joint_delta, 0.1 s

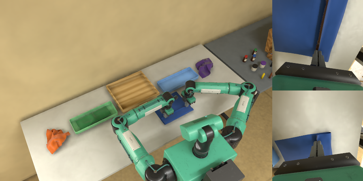R joints 90 59 -94 115 -92 87 -37, 517 -294 34, -1 -1 -100, -100 -5 1, 2. L joints 85 6 -88 94 85 -91 1, 508 -101 34, 0 0 -100, -100 -6 0, 2. Torso joints 559. Base. Camera -326 536 1566, 58 -28 -77, -46 -89 -2

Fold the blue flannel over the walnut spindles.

R500500500499501500499510 L500499500499501499499515 B500500500
